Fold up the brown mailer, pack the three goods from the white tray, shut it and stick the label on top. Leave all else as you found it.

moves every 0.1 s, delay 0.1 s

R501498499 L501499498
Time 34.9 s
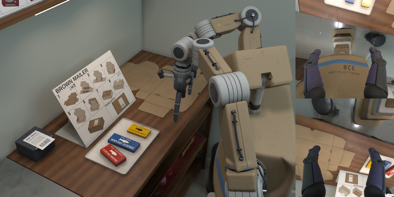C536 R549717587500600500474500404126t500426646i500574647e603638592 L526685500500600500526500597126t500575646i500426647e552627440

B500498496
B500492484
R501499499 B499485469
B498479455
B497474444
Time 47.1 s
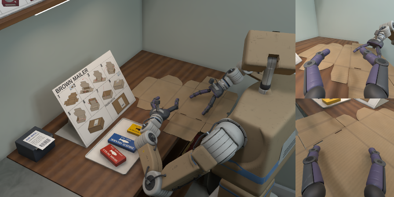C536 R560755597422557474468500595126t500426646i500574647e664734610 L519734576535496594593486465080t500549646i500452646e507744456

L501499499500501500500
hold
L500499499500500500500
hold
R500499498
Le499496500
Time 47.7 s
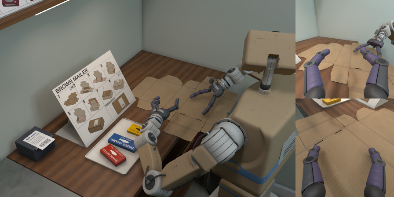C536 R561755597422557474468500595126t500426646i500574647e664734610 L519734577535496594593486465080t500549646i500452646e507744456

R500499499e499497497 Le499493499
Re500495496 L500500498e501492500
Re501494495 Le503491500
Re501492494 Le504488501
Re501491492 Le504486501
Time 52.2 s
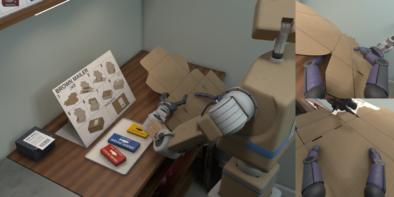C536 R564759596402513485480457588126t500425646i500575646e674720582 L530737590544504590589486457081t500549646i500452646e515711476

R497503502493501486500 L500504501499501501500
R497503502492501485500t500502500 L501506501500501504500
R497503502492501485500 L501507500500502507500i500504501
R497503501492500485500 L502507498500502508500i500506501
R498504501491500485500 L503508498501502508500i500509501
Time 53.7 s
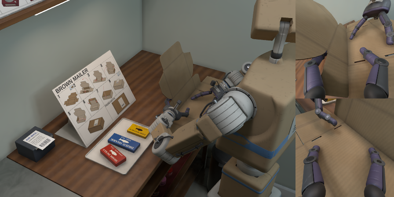C536 R562759597422557475469499595126t500425646i500574647e668713596 L535749587537522590582538457080t500549646i500453647e515713472

L509506493503499515500
Rt500505501 L509508492502500515500
L509510492502501515500i500509499
L508510493501501514500
L505508495500501509500
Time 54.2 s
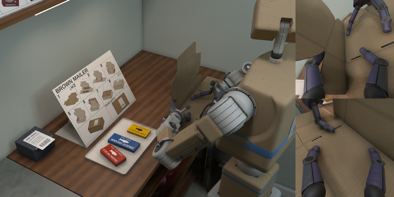C536 R562759597422557474469500595126t500425646i500574647e668713596 L539752585530527591568561459075t500546646i500454647e515715467

Li500507500
Lt500507500i500506500
Lt500509500i500505500
Lt500510500i500504500
L500507497t500508500i500496500
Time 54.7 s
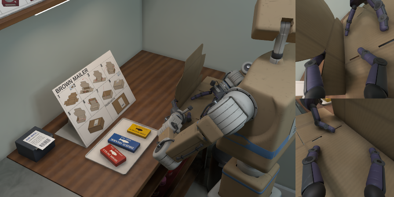C536 R562759597422556474469501595126t500425646i500575647e667713596 L540752584530528591566563459071t500543646i500455646e515715467

Ri500498500 Lt500514499i500493500
Lt500520498i500492500
Rt500505502 Lt500525497
R502505499i500497501 Lt500526496i500501500
Lt500527495i500507500
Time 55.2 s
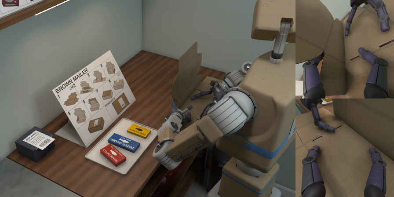C536 R562759597422556474468501595126t500425646i500575646e667713596 L540752585530528591567563459082t500545645i500447646e515715467

hold
L502509495
hold
hold
R516490492505499505500t500514501i500486501 L503510494500501505500
R532477484509497511500t500513501 L504510494500501506500
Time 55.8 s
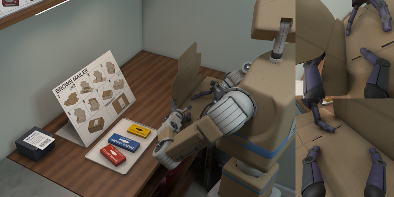C536 R563759597421556474468500595126t500427646i500573646e667713596 L539751585529527592567563460081t500549644i500451646e515715467

R539477481511496515500t500509499i500489500 L504511494500500506500
R543488480512495515500t500505499i500490499 L503511494
R544493481512495516500t500505499i500490499
R541495483511496516500t500505500i500490500
R535505485511496515500t500507500i500495500
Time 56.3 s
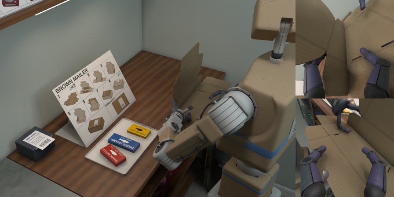C536 R585751588411539477465472589094t500443646i500553646e694705585 L539751585528527592565565461079t500548644i500452646e515715467

R525516489511497513500t500508500i500496500
R510519496508499511500t500502501i500490500
R497515503505501508500t500514500i500471496
R487506507503501505500t500501500i500501500
R483495507501500503500t500500499i500497500
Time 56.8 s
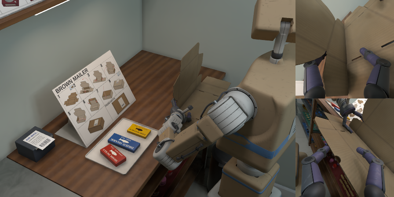C536 R592758586405523479471452583063t500454647i500533645e698706576 L539751585528527592565565461079t500548644i500452646e515715467

R487480504i500515501
R492469501i500509500
R489465503500500498500
R482467507500500497500t500504500
R475474512498501496500
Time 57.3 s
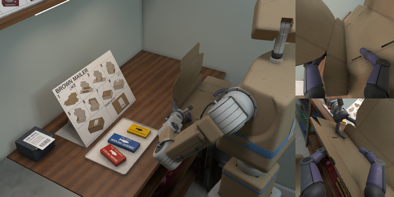C536 R585746589405524479470451582083t500447646i500547647e697706579 L539751585528527592565565461079t500548644i500452646e515715467

R470482516495502495500t500506500
R468492518494502494500t500507500
R468501518494502494500t500508500
R473508516494503494500t500509500
R480511513495503495500t500509501
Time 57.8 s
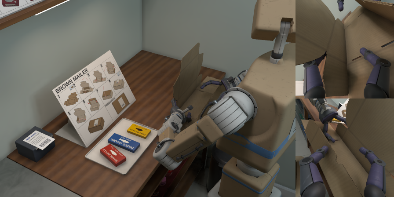C536 R569741598407531479467462586083t500448645i500548646e685709589 L539751585528527592565565461080t500548644i500452646e515715467

R488508507497503497500t500509501
R496505503499502498500
R500502500
R502498500500501499500
R509486502498502497500
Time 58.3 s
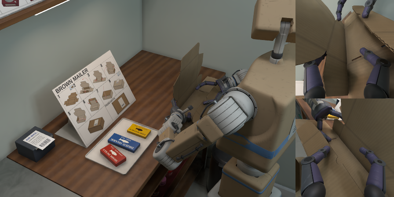C536 R565744600408534479468467589078t500453646i500548646e679712592 L539751585528527592565565461080t500548644i500452646e515715467

R516475507495503495500t500504500
R517480522494504495500t500502500
R515492537495505495500t500498500
R514496545495506495500t500495500
R513496545495506495500
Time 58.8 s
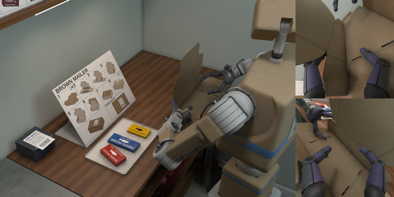C536 R572736613410541483472478593076t500455646i500548646e683704598 L539751585528527592565565461080t500548644i500452646e515715467

R512497544496506495500
R511498544496506496500
R506504541495506496500
R501510538495507496500
R498513536496508497500
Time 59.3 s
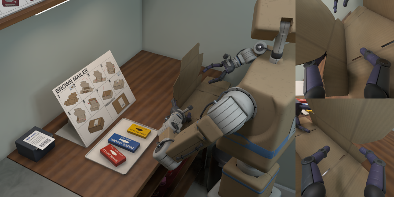C536 R577738638412546488481489598079t500452646i500548646e679698607 L539751585528527592565565461080t500548644i500452646e515715467

R497515533496507497500
R492518523497505498500
R487519511498503499500
R490512503
R496503500
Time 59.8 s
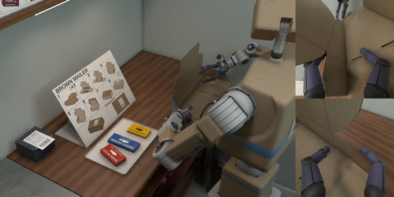C536 R572747651413548493490496599079t500452646i500548646e665698612 L539751585529527592565565461080t500548644i500452646e515715467

hold
hold
R495500485497495500500
R493501471493491501500
R507499468490490500500
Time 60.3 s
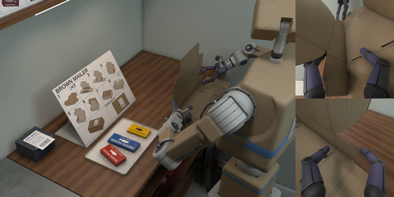C536 R571748647413548487485499599079t500452646i500548646e663698612 L539751585528527592565565461080t500548644i500452646e515715467

R522496470489491500500
R520495466488492498500
R509495462488492497500
R494495461489493497500i500497501
R482495463491494498500i500496501
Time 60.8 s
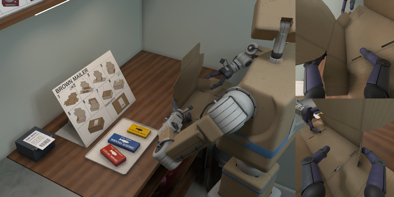C536 R577747629418546465471520594082t500452646i500551646e666698612 L539751585529527592565565461080t500548644i500452646e515715467

R479496472i500495501
R481498482500499498500
R487499490502502498500i500496500
R495499496504505498500e510503494
R512496505506506498500
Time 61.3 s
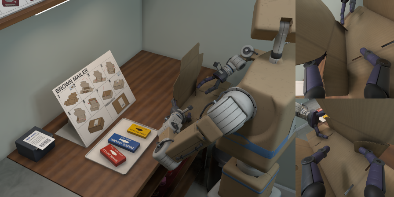C536 R568746618420547462471525592077t500452646i500546647e664702609 L539751585529527592565565461080t500548644i500452646e515715467

R528492514506506498500
R535491518505506499500i500501500
R535491519505506499500i500502500
R535491518505505499500i500503500
R535491517506505499500
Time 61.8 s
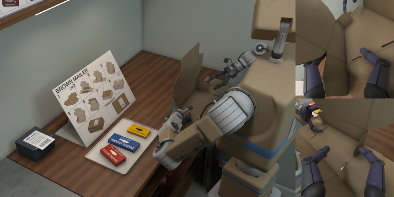C536 R584743627418553477483515597078t500452646i500546647e679697606 L539751585528527592565565461080t500548644i500452646e515715467

R539492513508506498500
R542493508509507498500
R544494506510507498500
R542497507511507498500
R530511507510506498500
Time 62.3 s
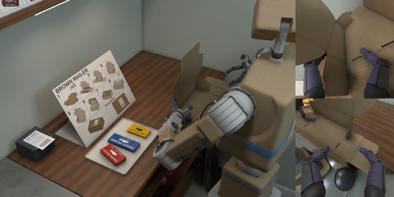C536 R607740634419558497495499600079t500452646i500548647e698688598 L539751585528527592565565461080t500548644i500452646e515715467

R512523508508503499500
R484518514505499500500
R462507516502495500500
R462501508500492500500
R472500498498491501500
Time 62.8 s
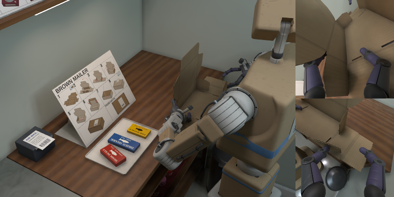C536 R602747641419559501493489599080t500452646i500548647e695692598 L539751585528527592565565461080t500549644i500452646e515715467

R477500492497490502500t500499500
R478500491497490502500
R478500487496488503500
R479500482495486503500t500498500
R479501479495486503500
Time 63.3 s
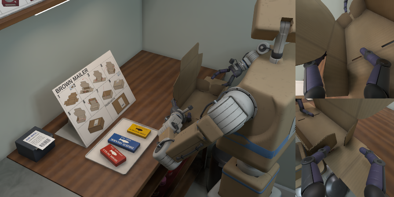C536 R589748636419554480473495596079t500452646i500548647e681693608 L539751585528527592565565461080t500549644i500452646e515715467

R481501480496486503500
R488499486497490503500t500498500
R496498493
R507499502501505500500
R516498512503511499500
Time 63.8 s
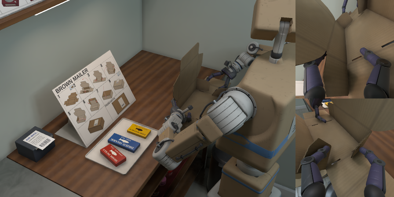C536 R583748629421549464458499591080t500451646i500548647e669694613 L539751585529527592565565461080t500549644i500452646e515715467

R520497517504514498500
R519496517504514498500
R518496517504514498500
R519498514504514499500
R525504499503510504500t500500499
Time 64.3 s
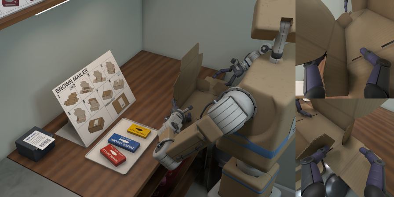C536 R593748640417554489482493598081t500451646i500548647e683694607 L539751585528527592565565461080t500549644i500452646e515715467

R532509484502506510500t500501500
R536512477501505513500
R536514474501503514500
R527520468499499515500
R517523463498495515500
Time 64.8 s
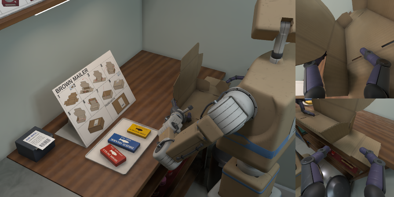C536 R611754631407537498494489599080t500451646i500548647e698697590 L539751585528527592565565461080t500549644i500452646e515715467

R508515475499496510500
R502505490
R499499498500499500500
hold
R500501499499500501500
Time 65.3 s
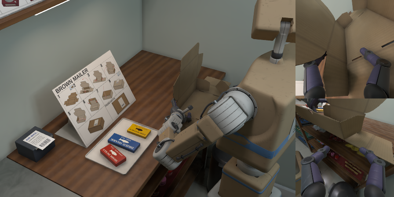C536 R614759623404526493490490599080t500451646i500548647e698701586 L539751585528527592565565461080t500549644i500452646e515715467

R499515498497500505500
R495526499496500508500
R483518507498500508500
R473504513500500505500
R480491509504500500500
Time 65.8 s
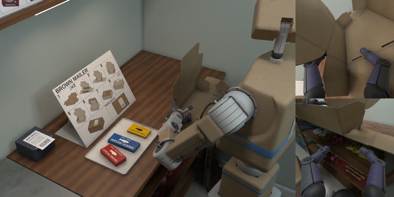C536 R609767625401515492491493599080t500451646i500548647e687707592 L539751585529527592565565461080t500549644i500452646e515715467

R493483503508499497500
R501480499512498498500
R501480499515498500500
R500478500516497501500
R501472500516496501500 Lt500501503i500502500
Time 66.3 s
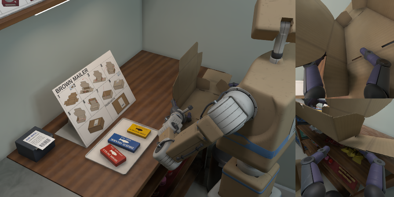C536 R605758626402518493488474596079t500451646i500547647e690705591 L539751585528526592566565461081t500549644i500451646e515715467

R501467497516494502500i500502499 Lt500501505i500504500
R500466494515492502500i500503499 Lt500499506i500507501
R498472493512491502500 Lt500505504i500510501
R497480492509491502500 Lt500516501i500513501
R497484492507492502500 Lt500524496i500515500
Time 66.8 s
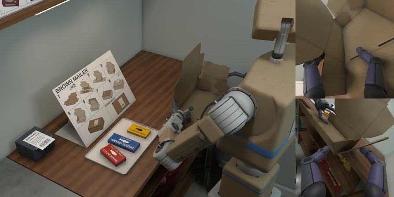C536 R605743624403518484477450584081t500451646i500549646e697697591 L540752584529528592564565460073t500540649i500450646e515715466

R496485491506492502500
R495489491507491502500i500499501
R493492491508490503500 Lt500507498i500496500
R492495489508489503500i500498501 Lt500511496i500493499
R489496488509488502500i500495502 Lt500517495i500492499
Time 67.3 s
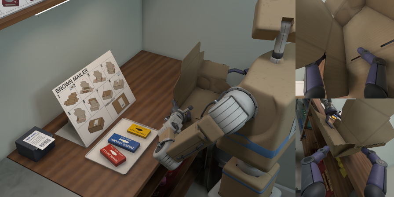C536 R604738621405517473468439573086t500452646i500555646e696692596 L540751585529527592565565461072t500540646i500452646e515715466

R481496491509486501500i500491502 Lt500525497
R474496495509484501500i500489502 Lt500531498i500503501
R470497497507484499500i500489502 Lt500531498i500509501
R469499495504487497500i500489502
R472500488499493491500
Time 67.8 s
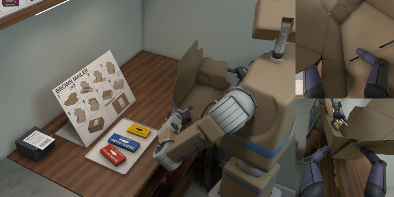C536 R594738620413519455456431557078t500451646i500546646e684690608 L539750584529526592566565461072t500538642i500449646e515715465

R475503479494498485500
R476508474493500483500
R479511475494499484500i500494503
R486509479499493488500i500488504
R494504484505486491500i500481505 Lt500511505i500506501
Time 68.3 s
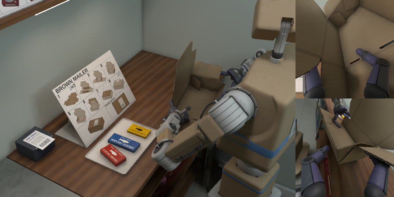C536 R587743617416532456445449566094t500451646i500562644e680692610 L537751583528527592565565461073t500537641i500448645e514714465

R499501487509483492500i500474505 Lt500510505i500510501
R500501486509481493500i500469505 Lt500509506i500515502
R500502486509481493500i500465504 Lt500516504i500523502
R499501489510481493500i500467502 Lt500525502i500528501
R498500491510482494500i500473500 Lt500532499i500527500
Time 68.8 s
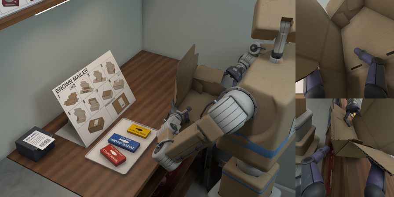C536 R590745617430546445429449548077t500451646i500545648e673687616 L538752583529527592565565460063t500534645i500455647e514715465

R497499494509483495500i500488499
R497498496509483496500i500500499e468484514
R498498498509484496500i500509500e470481513
R498498499509485496500i500515501 Lt500507501i500480498
R497498500510485497500i500518500e471483509 Lt500512501i500471495
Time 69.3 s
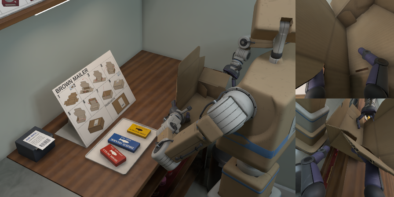C536 R592746617447557437417448522059t500451646i500527647e660680622 L538751584529527592565565460059t500544645i500468648e514715466

R494498502511485496500i500519499 Lt500516502i500470495
R491498505512483495500i500520499e460479506 Lt500522500i500473492
R489497506513482495500i500519499e457477504 Lt500529498i500484495
R488496506514483495500i500518498e463478500 Lt500532498i500497499
R485498505514489497500i500517498e481484501
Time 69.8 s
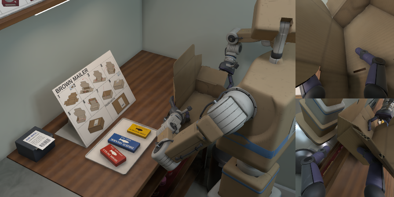C536 R591746622468571437413452490074t500451646i500542647e641669625 L538751584530527592565565460091t500538645i500430640e514714466

R482499503513495499500i500517498e497491500
R486498500509498500500i500517498e500495501
Ri500518498
Ri500519498 Lt500519500
Ri500520498 Lt500527498
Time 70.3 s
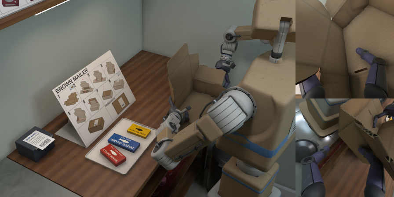C536 R588747625469577444413453484075t500451646i500543646e642668626 L537751584529527592564565460089t500538645i500432641e514714466

R494496496t500507500i500502500 Lt500533497
R498495502503498499500t500513500i500490500 Lt500535497
R506495509503499499500i500489500 Lt500535497
R522496513t500511500i500488500e503490502 Lt500535494i500501500
R536497512t500512500i500488500
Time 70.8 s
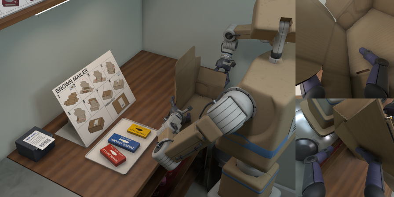C536 R590746627469578445413453482055t500463646i500534647e641667626 L539751584529527592565565460096t500547645i500434642e515715466

R542496504t500512500i500488500
R542495494t500511500i500495500
R537490487503499502500t500506500i500495500
R528483483506498505500t500503499i500495499
R511469483507497506500t500508497i500485495
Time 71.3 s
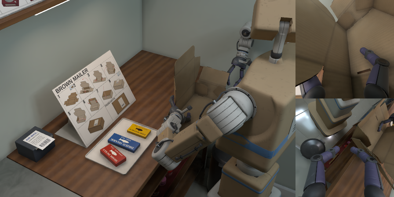C536 R611743627469579448414453480027t500479646i500522647e661662625 L539751585529527592565565461099t500549645i500434641e515715466

R495458485507498506500t500501500i500499500
R482466489507503503500t500499501
R475480492506508500500
R472486494506511498500
R472486495506512497500
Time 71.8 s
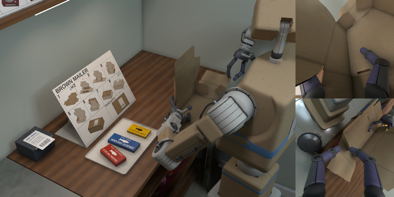C536 R604728621462584461415451478023t500480646i500519646e677658621 L539751585529527592565565461099t500549645i500434641e515715466

R472486495506512498500
R471488494507510499500
R465495492509504501500
R459501490510497503500
R458504489510494503500
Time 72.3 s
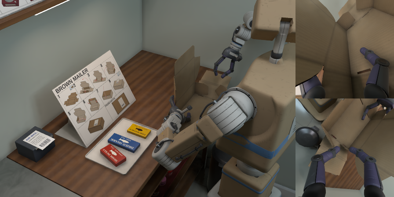C536 R586724618459589480412456483024t500480646i500520647e670656624 L539751585529527592565565461099t500549645i500434641e515715466

R458505488511494503500
R464509488509494503500e465501505
R471512487507495503500
R475513488507495502500
R476515488506495502500
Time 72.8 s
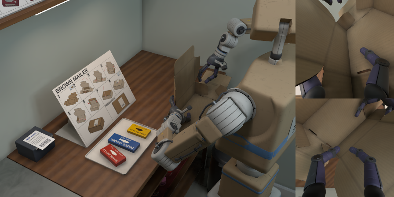C536 R566729612456589490417456467024t500480646i500520647e651657627 L539751585529527592565565461099t500549645i500434641e515715466

R481519489504497502500
R485523489502498502500
R487525490
R488526491500499502500
R489533492
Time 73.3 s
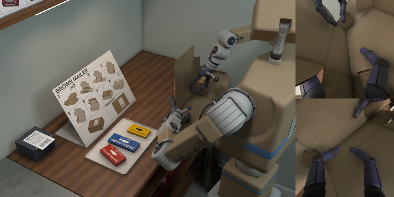C536 R555741606455589492420456460024t500480646i500520647e639664626 L539751585529527592565565461099t500549645i500434641e515715466

R492539494
R497533496
R501521499e496511496
R502510500e498503498
hold
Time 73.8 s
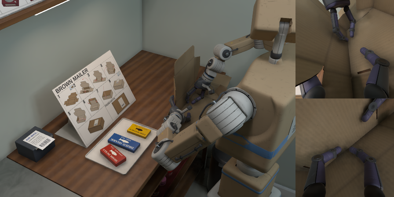C536 R552757604454588492420455460019t500484644i500520647e634674623 L539751585529527592565565461100t500550645i500434641e515715466

Rt500493503
Rt500492503
Rt500490504 Lt500503501i500518506
R501506499t500489504
R501508499t500489504 L505511497
Rt500487505 L501503498t500508500
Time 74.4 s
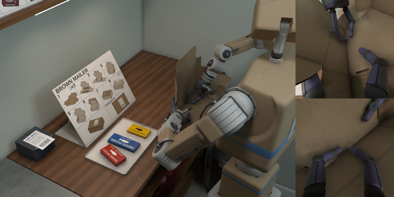C536 R552757604454588492420455460018t500485643i500520647e634674623 L539752584529527592564565460083t500544646i500444645e515715466

Rt500485506 L500497496i500501500
Rt500483506 L498494489500500502500t500506500i500499500
Rt500481507 L496493482499500500500t500501500i500508500
Rt500480507 L493494476499500499500t500485499i500527497
Rt500479507 L492497475500501499500t500476497i500538493
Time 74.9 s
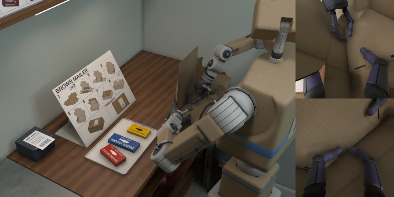C536 R553757604454588492420455460017t500486643i500520647e634674623 L538750580529529591564565459082t500549646i500450647e513714462

Rt500478506 L495500484500501499500t500504500i500497500
Rt500477506 L500504492i500489500
Rt500475506 L502508496i500485500
Rt500474506 L501509499i500491499
L501508500t500501500
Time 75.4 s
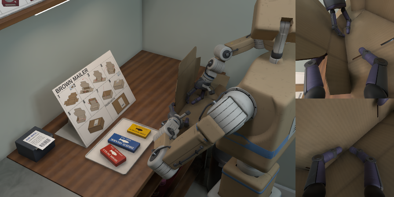C536 R552757603454588491421454460018t500485644i500520647e634674623 L536751573530529591565564458081t500547646i500450647e511714456

R501508501t500474506 L500508500t500503500i500501500
R500507503t500474506 L497507502t500505500i500503500
R497506504 L494506503t500507500i500506500
R495507506t500475505 L491506505t500508500i500507500
R494508508 L490507505t500508500i500508501
